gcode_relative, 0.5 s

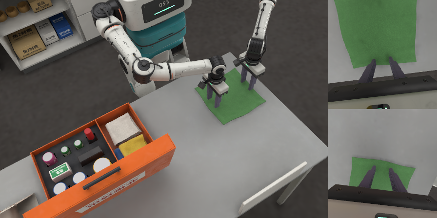R 461 54 35, -1 0 -100, -100 0 1, 48. L 465 254 29, 0 0 -100, -100 0 0, 48. Base. Camera 1114 -496 1253, -51 22 -83, 51 86 -8

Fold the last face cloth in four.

T1 G91 G1 X0.0 Y0.0 Z-18.9
T2 G91 G1 X-0.1 Y0.4 Z-15.7
